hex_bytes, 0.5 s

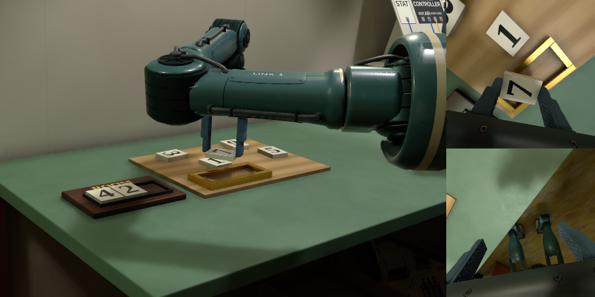R 480 105 1183, 0 100 0, 100 0 -1, 110. L 15 318 1154, 0 100 0, 95 0 -31, 55. Base. Camera 385, 1 27 96, 100 -5 0

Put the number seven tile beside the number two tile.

8008008008008008000003045008248017F8D499A2800800800
